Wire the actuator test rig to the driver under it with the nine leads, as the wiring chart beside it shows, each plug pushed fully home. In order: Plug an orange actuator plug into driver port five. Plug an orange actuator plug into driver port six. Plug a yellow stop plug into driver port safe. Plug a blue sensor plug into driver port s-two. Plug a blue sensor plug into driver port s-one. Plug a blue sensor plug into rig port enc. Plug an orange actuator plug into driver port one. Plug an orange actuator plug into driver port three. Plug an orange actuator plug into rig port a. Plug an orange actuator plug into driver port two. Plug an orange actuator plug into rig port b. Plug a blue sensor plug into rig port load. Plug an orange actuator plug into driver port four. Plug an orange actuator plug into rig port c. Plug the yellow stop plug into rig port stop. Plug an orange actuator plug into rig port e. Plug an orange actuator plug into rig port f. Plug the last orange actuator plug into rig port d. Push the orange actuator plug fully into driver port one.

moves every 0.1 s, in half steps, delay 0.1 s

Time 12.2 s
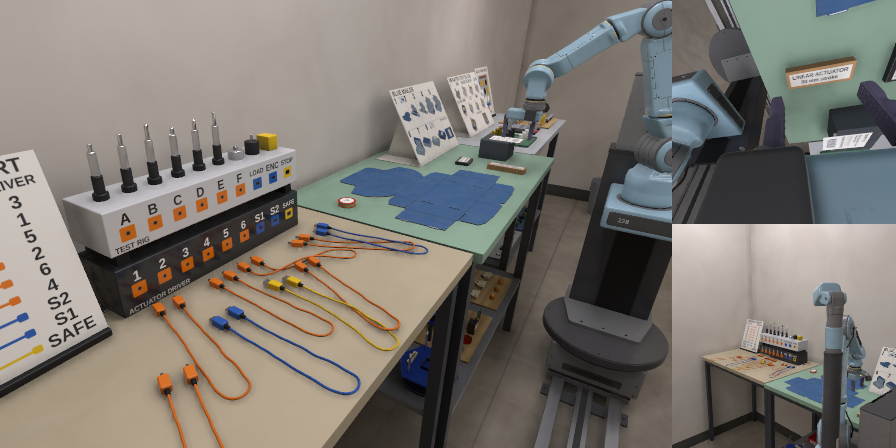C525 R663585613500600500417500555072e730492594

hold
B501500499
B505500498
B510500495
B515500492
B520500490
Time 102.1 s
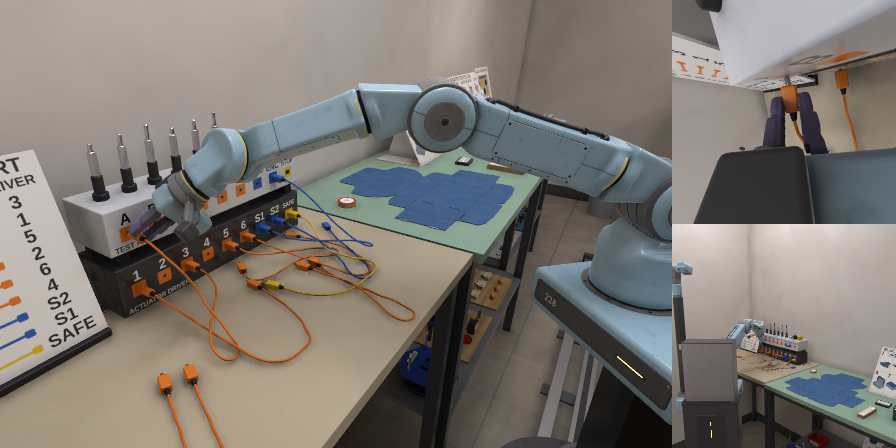C525 R420578409422559482539570560015e540531416

R485498511
R485500511
R486500509
hold
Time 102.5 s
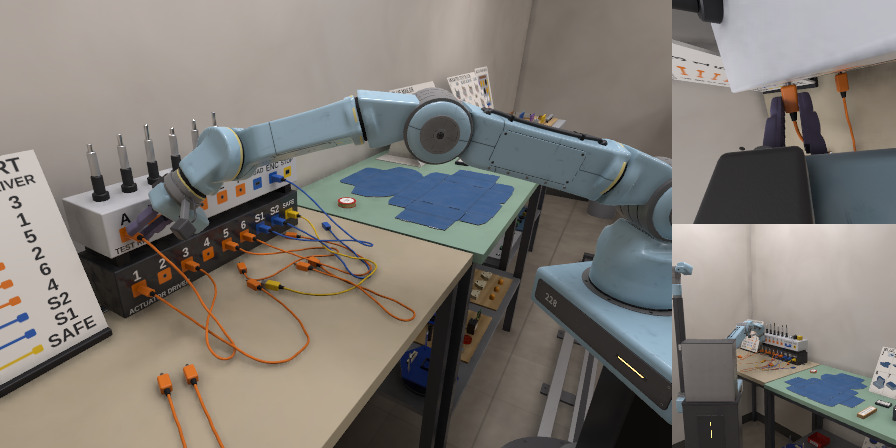C525 R418578410422560481539570560015e538536416

R498498501
R502498499
hold
hold
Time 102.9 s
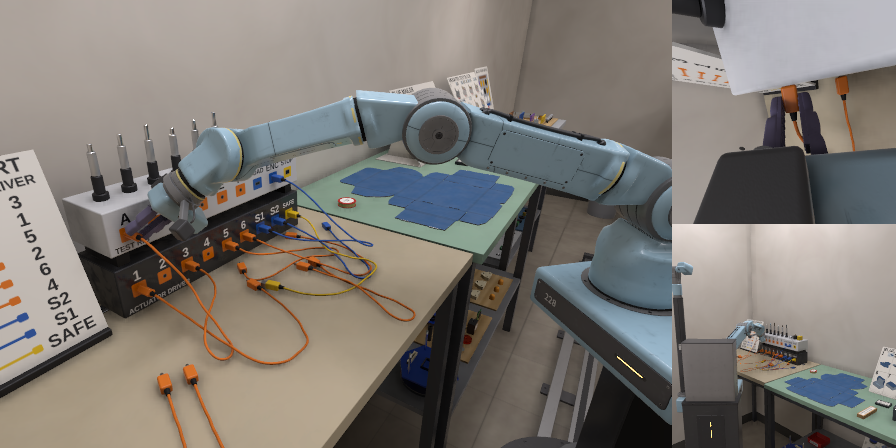C525 R418578410421559482539570560015e539535416

R502498499500500500510
R502498499500500500509
hold
hold
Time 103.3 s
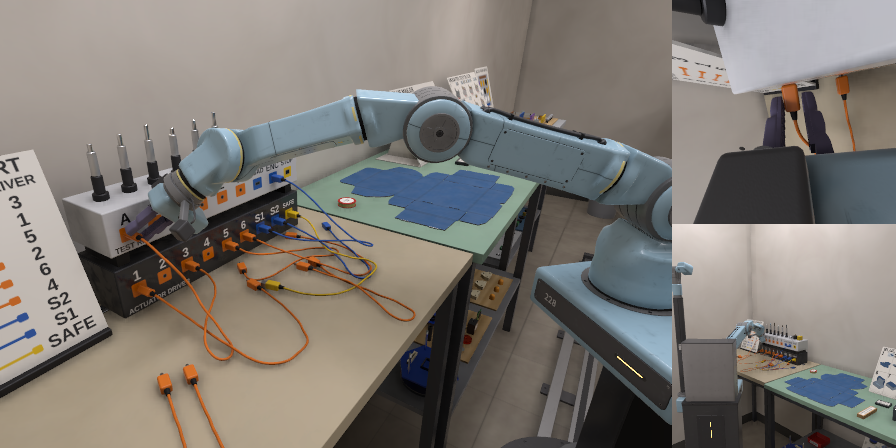C525 R418578410421559482539570560018e539534416

R502498500
R512486503
R525478500
R540486485507500496500
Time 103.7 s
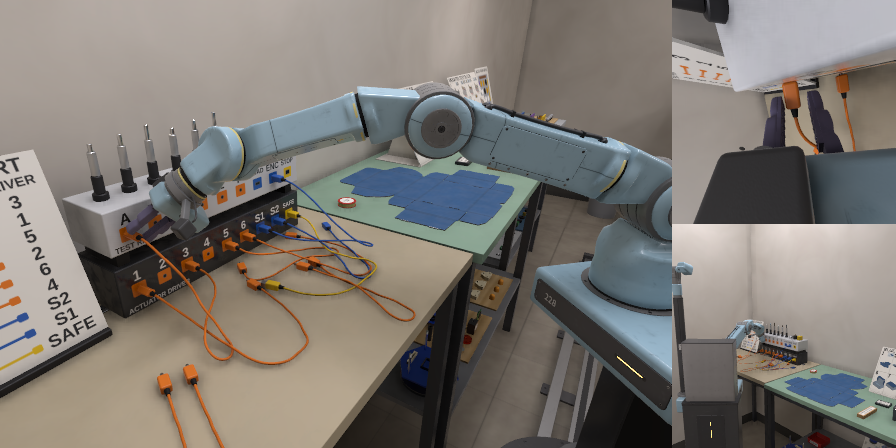C525 R419577410421559482539570560024e540532416

R551506465517500490508
R552526444522500485500
R548540435527500482500e518486395
R543548428529500482500
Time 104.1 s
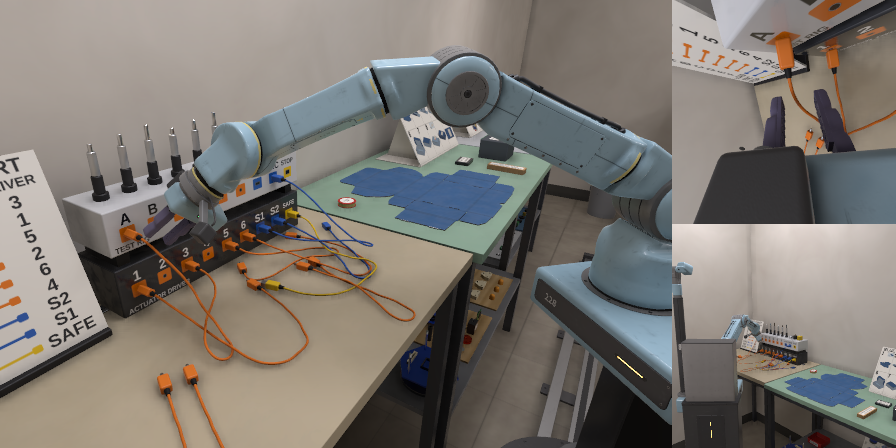C525 R428576405424564487542563565030e545519408

R544548424529500482500
R545548428529500480500
R545546428531500481500
R546546426531500482500
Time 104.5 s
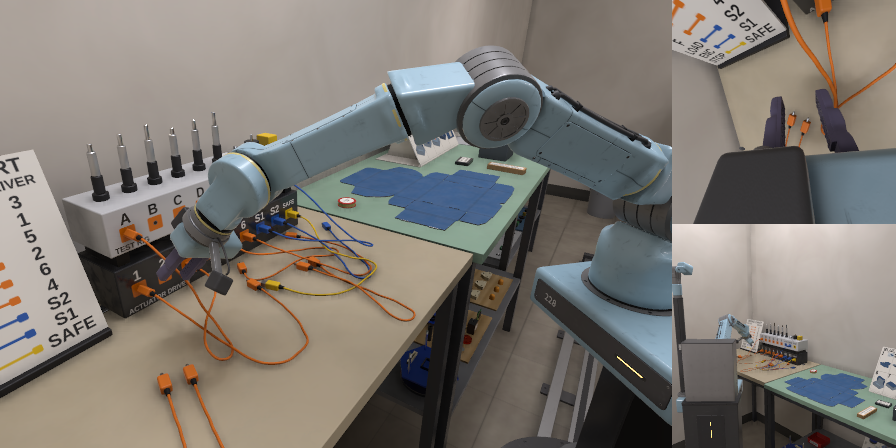C525 R439587388435576503549539578032e549521385

R546546426529500482500
R546548426529500480500
R541544431529500482500
R533534444524500487500
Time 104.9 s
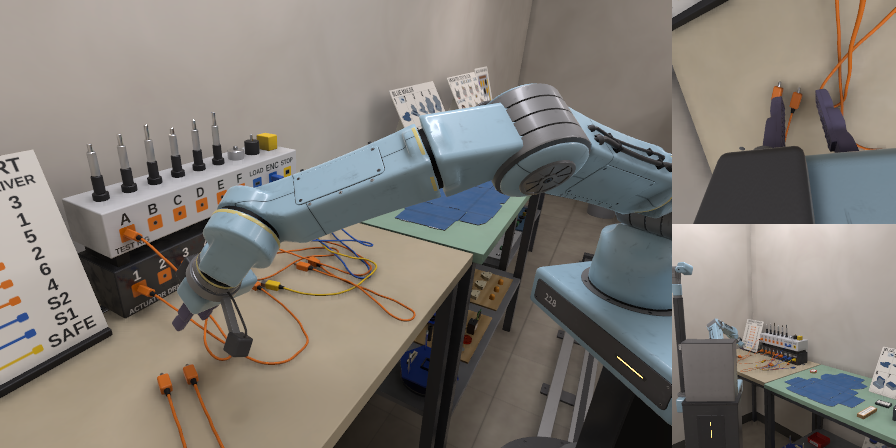C525 R449597372446582520553515584032e555531365

R526526461517500490500
R513514480
hold
hold
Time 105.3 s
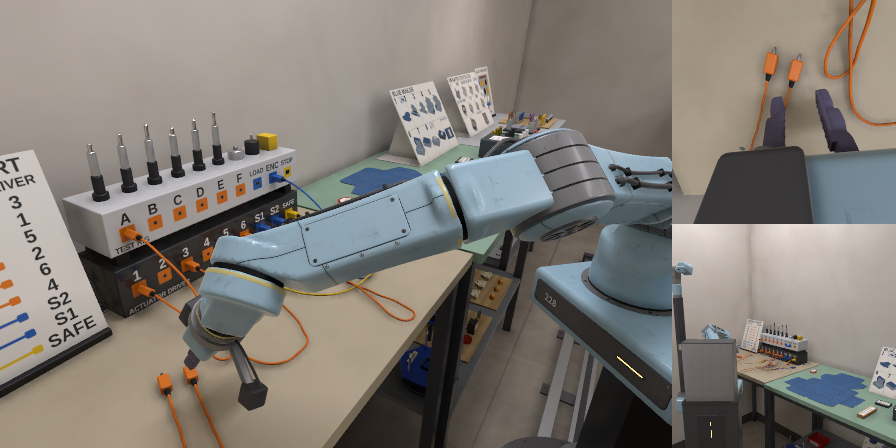C525 R455603363452582531553500585032e557539357

R500500500
R498502500
R492516506500504500500
R485532513500508500500
R477544517500510500500
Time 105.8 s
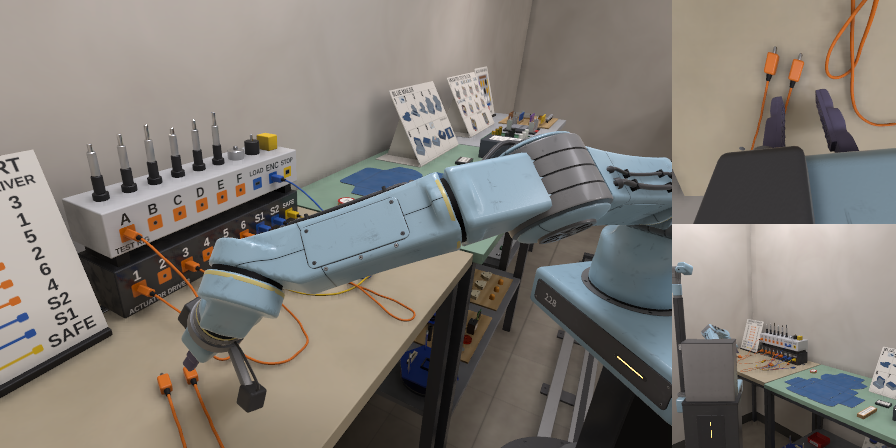C525 R454603363452582530554500584032e556541358

R476544517500508500500
R477540517
R483530512
R490516506
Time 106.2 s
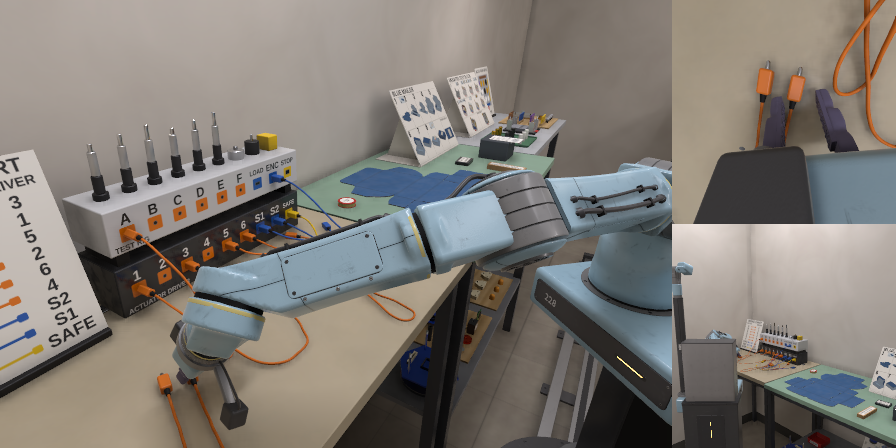C525 R449613367455582534559499581032e551552363

R495508503
R500502502
hold
hold
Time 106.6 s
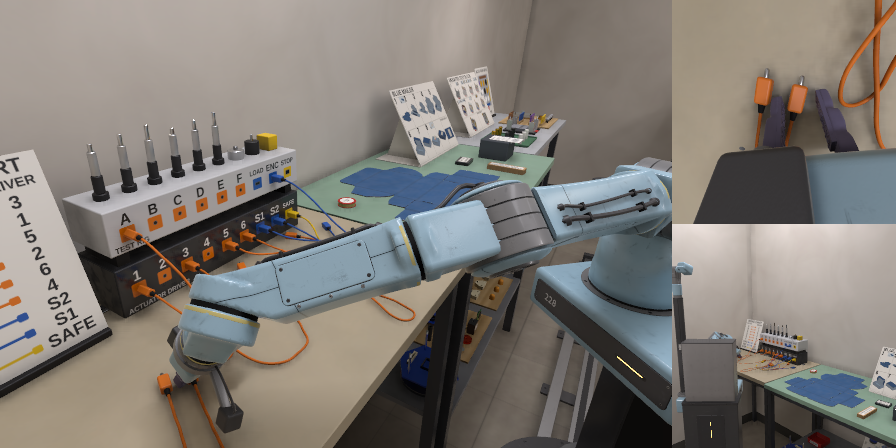C525 R448616368454582534559500581032e549555365

R498500500500500500468
hold
R500500500
hold
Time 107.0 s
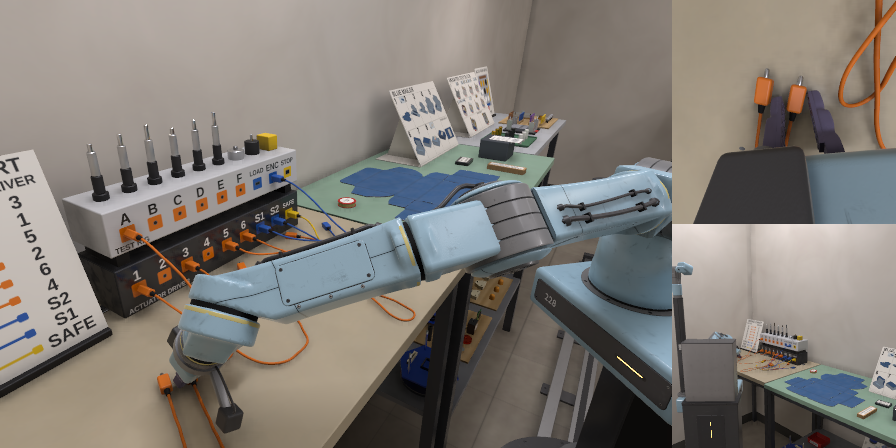C525 R447616368454582534559500581019e549555365

hold
hold
hold
hold
R502496499
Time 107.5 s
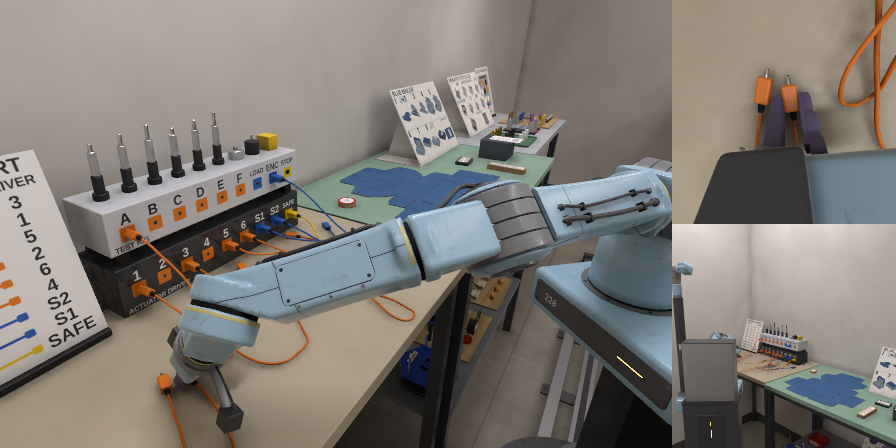C525 R448616368454582534559500581015e549555365

R512480493
R522458487
R528434496497500503500
R527422515493500504500
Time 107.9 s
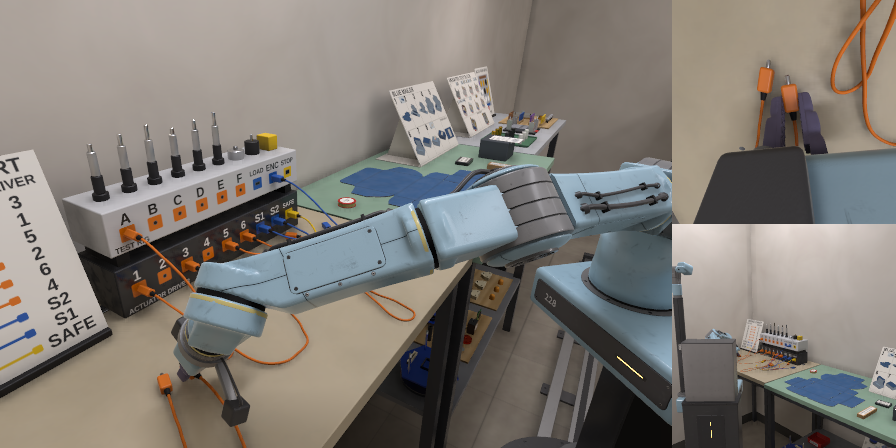C525 R451609366454582533559500581015e552549362

R516426545488498506500
R502440570486498509500
R492454586485498511500
R489460590485498511500
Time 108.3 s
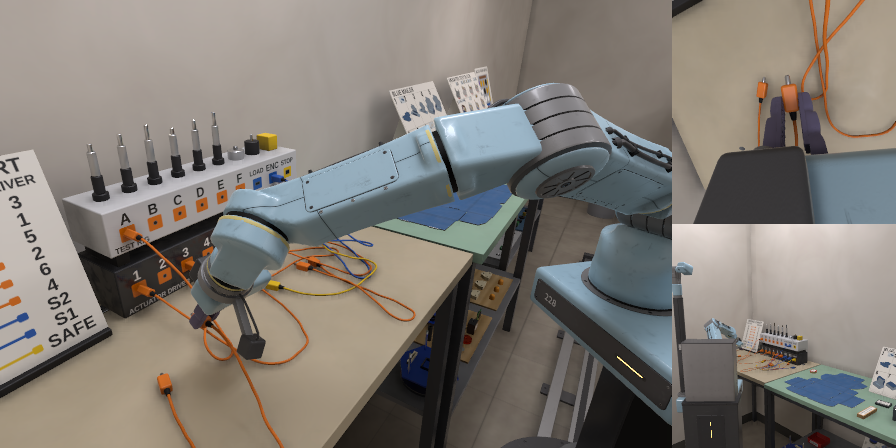C525 R453595378449582525557511581015e557529363

R485472593485498511500
R480484596483496510500
R475494597483496510500
R471502590485498511500
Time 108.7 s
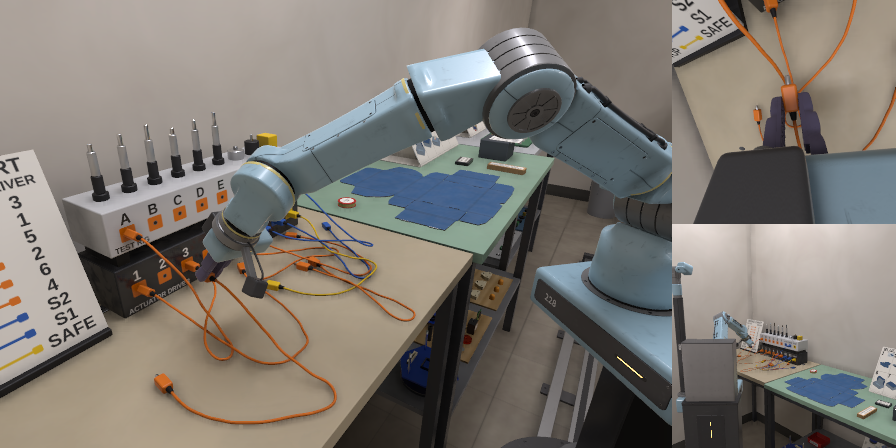C525 R450590399442580514554525580015e554516381

R458524576488498509500
R447546560490498506500
R440562537
R440564519
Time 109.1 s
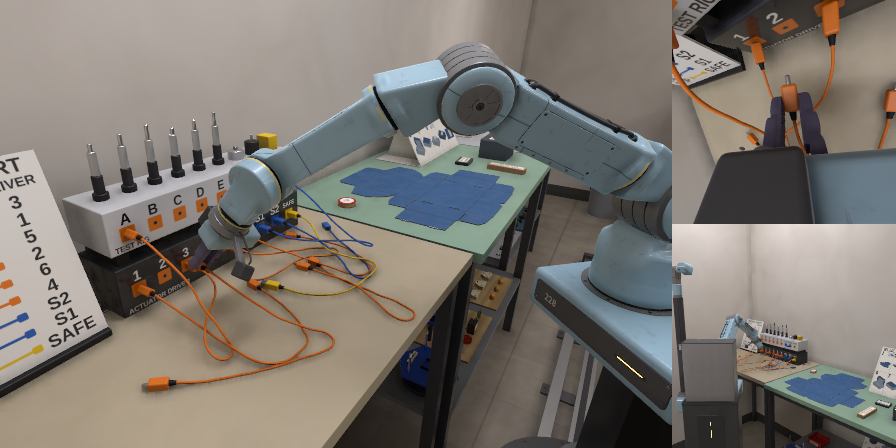C525 R440596414437578507551535578015e546520400

R448550513500500502500
R459530517
R476512513
hold
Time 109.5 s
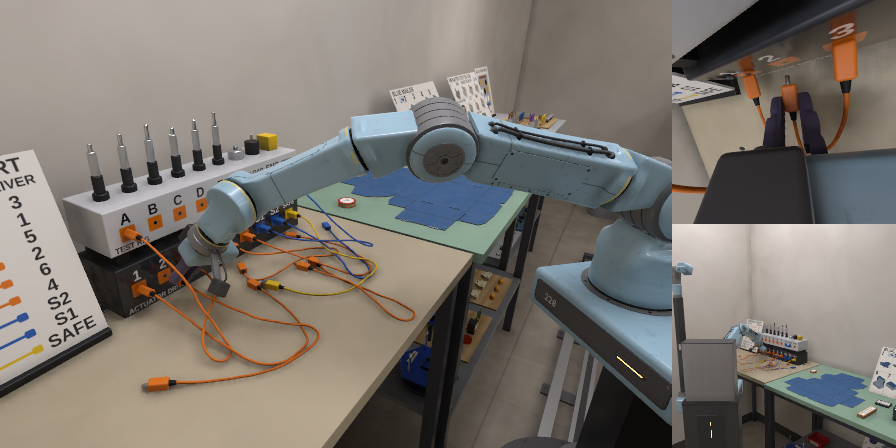C525 R429605418437577506551535578015e538538405

hold
hold
R495500503
R490500506500500498500
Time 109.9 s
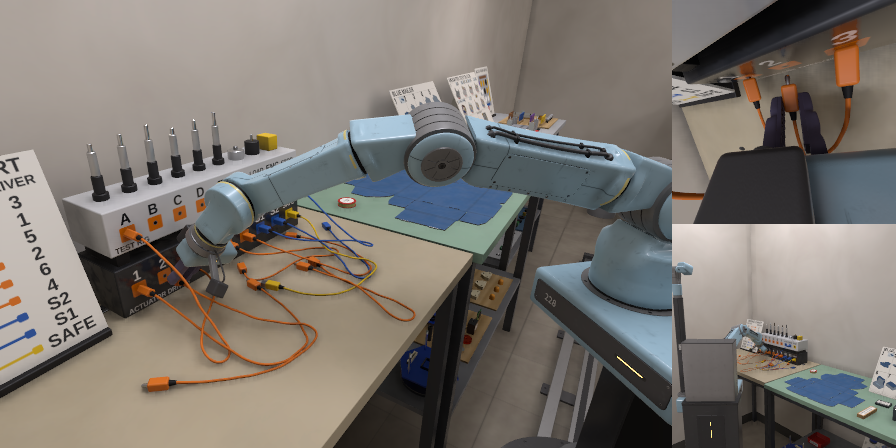C525 R429605418437577506551536578015e538540406

R488502507
R488500507
R488500507
R486500509
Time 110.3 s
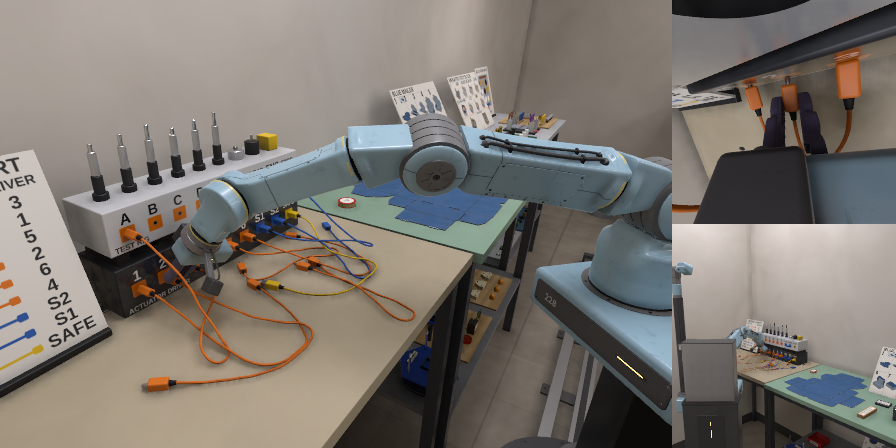C525 R427606419438578507552535578015e537544407

R485500511
R485500511
R486500509
R493500504501498502500
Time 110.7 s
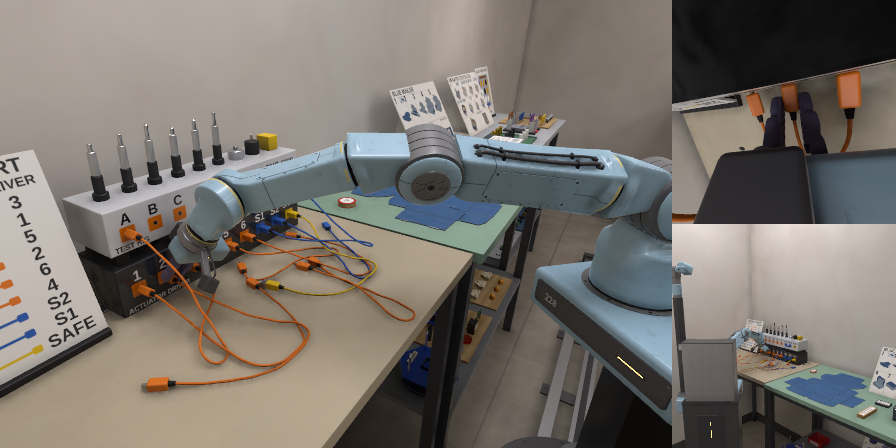C525 R425606420438578506552535578015e536549409

R496500501
R500500498
hold
hold
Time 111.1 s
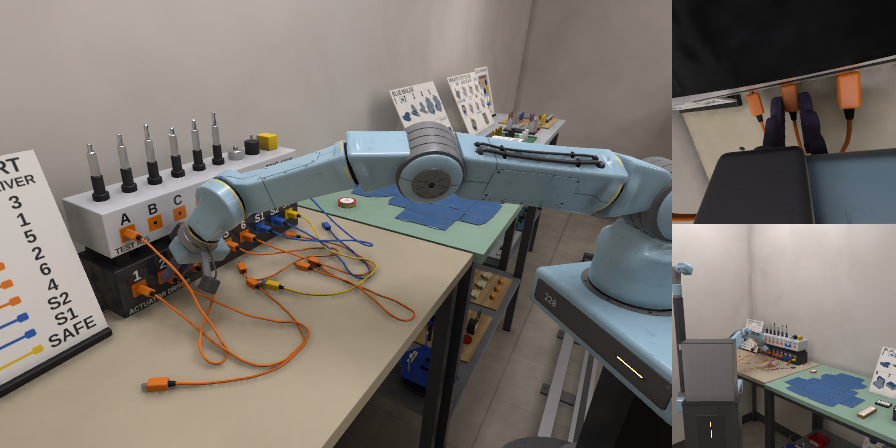C525 R425606420437578506551535579015e536548409

R500498498
hold
R500498498500500500510
R500498498500500500509
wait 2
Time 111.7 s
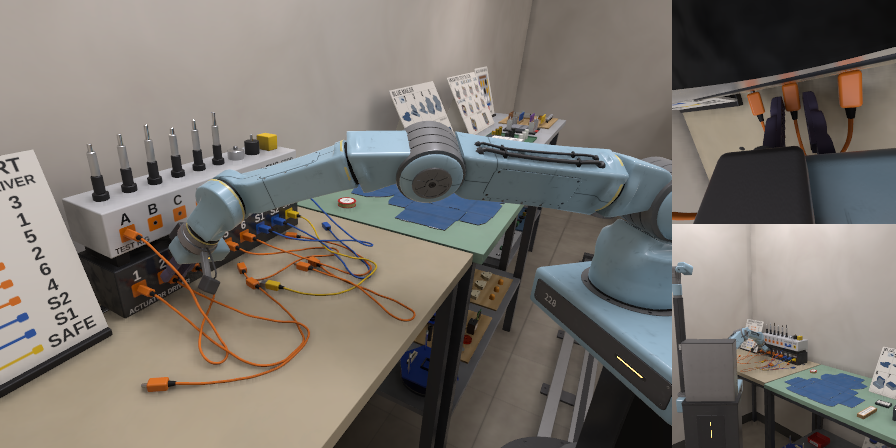C525 R425605420437578506551535579024e536547409

R502498500
R509486496
R522474493
R546474498505502495500
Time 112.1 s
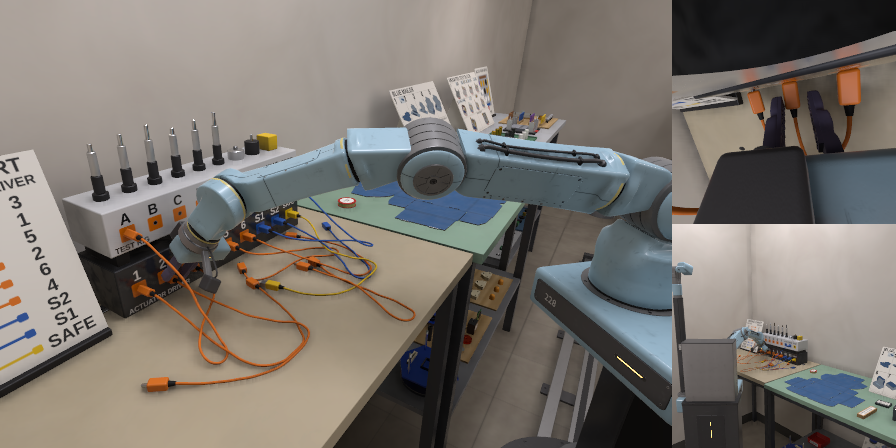C525 R426604420437578506551535579024e537545408

R567480503510506492500
R585492507517510488500
R600504511523512483500
R607512515525512481500
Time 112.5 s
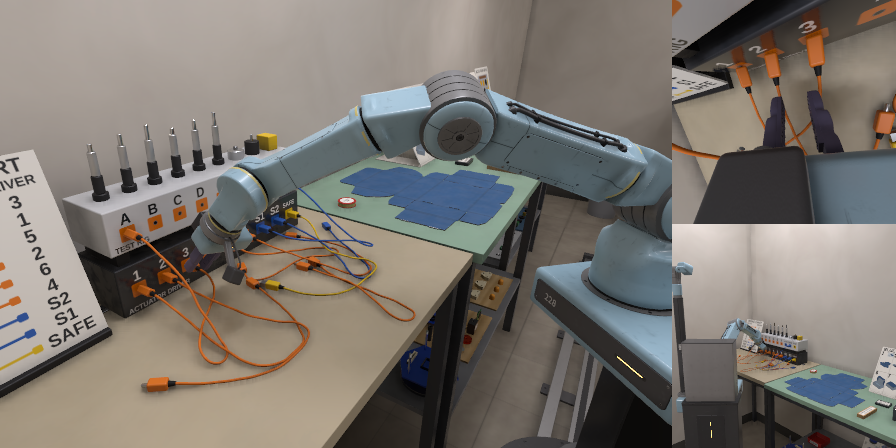C525 R439600420442580514556526579024e543527400

R609512519525512481500
R591508515522512485500e534484424
R570506510517510488500e525496436
R542504506510506492500
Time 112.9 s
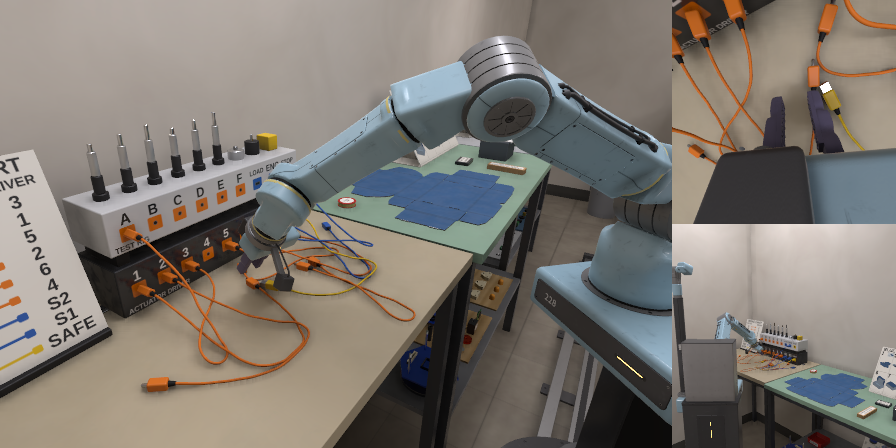C525 R460602423453583531563508577024e551518384

hold
R501502502
hold
hold
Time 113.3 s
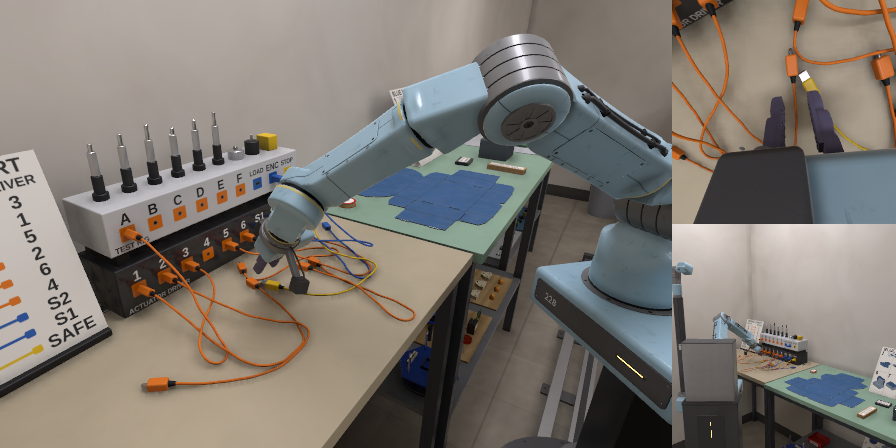C525 R467603424457582537566500575024e553518379

R494512507500502498500
R484528515500504498500
R477540521500506500500
R474544523500506500500
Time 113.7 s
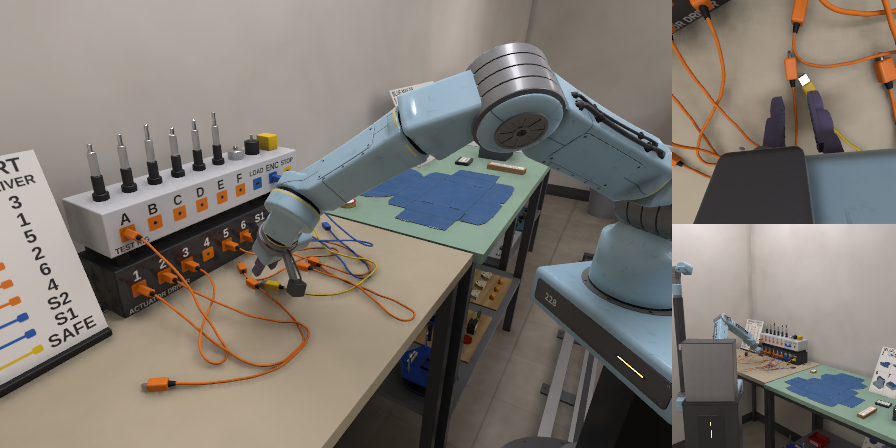C525 R465606426459583538567499574024e551521380

R477542521500504500500
R481536518
R489524512
R497512505
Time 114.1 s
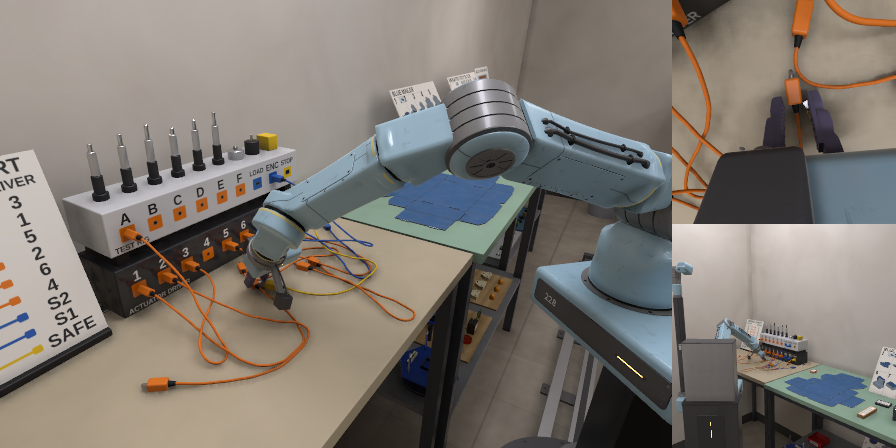C525 R461614430460583540570499572024e546531383

R500512502500500500476
hold
hold
hold
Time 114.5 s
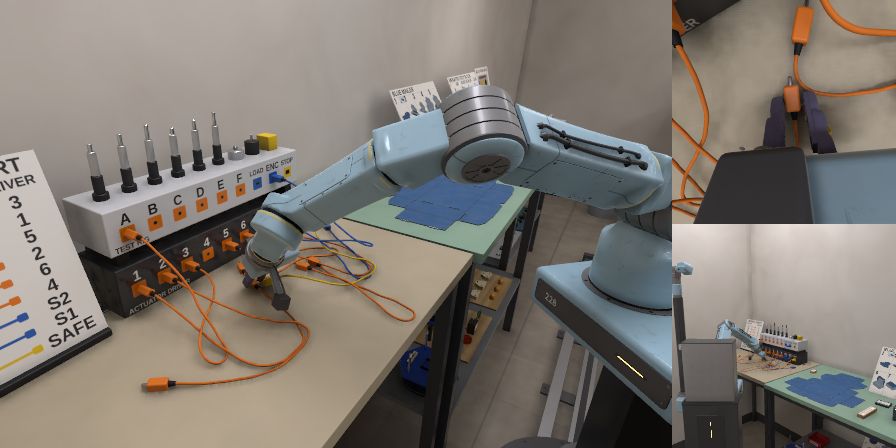C525 R460615431460582540570499572020e545532384

hold
hold
R506502493
R514482483
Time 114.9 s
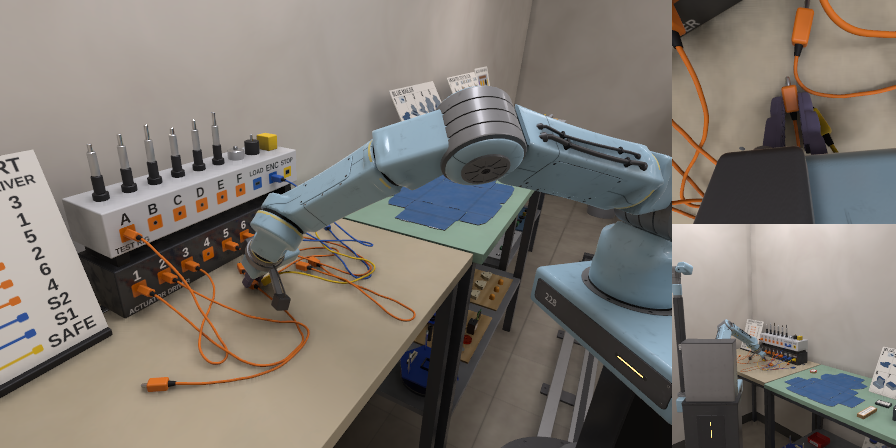C525 R459615431459582541569499572015e545532384

R517456471496500501500
R504426464492498506500
R484416463485494511500
R453422464480488516500
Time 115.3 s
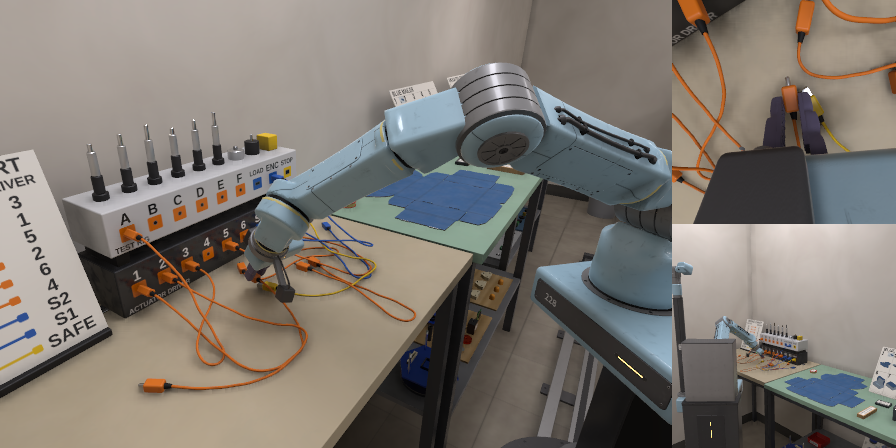C525 R462606426458582538569503572014e549523382

R429432471475486519500
R418436475473486520500
R419438477472486522500
R419438477474486523500
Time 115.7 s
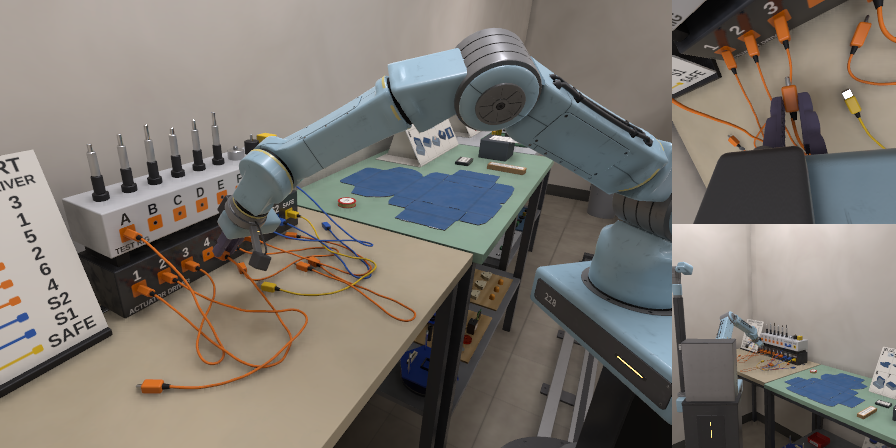C525 R448590419444581519561524576014e549516393

R421444486477486519500
R434464501485492513500
R452484513492496506500
R473496508
